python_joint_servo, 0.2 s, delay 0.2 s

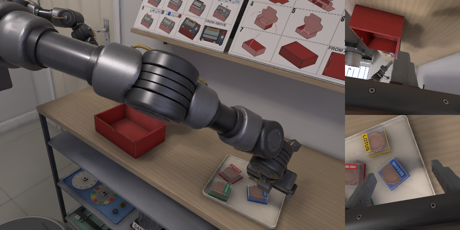R joints 76 70 -119 50 -17 25 -89, 533 -754 878, 55 1 -84, 2 -100 0, 96. L joints 70 27 -81 88 -47 10 56, 553 7 959, -1 -77 -64, 100 -1 0, 0. Torso joints 795. Base. Camera -77 -866 1417, 67 53 -52, 65 -75 7
right.servo_j([1.331, 1.227, -2.074, 0.870, -0.299, 0.435, -1.550])
right.gripper.move(0.096)
left.servo_j([1.214, 0.473, -1.413, 1.537, -0.821, 0.177, 0.972])
left.gripper.move(0.000)
torso.move(0.795)
base.move(0.000, 0.000, 0.000)

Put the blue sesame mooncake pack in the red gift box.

right.servo_j([1.339, 1.245, -2.091, 0.892, -0.287, 0.474, -1.613])
right.gripper.move(0.088)
left.servo_j([1.214, 0.473, -1.412, 1.539, -0.821, 0.176, 0.973])
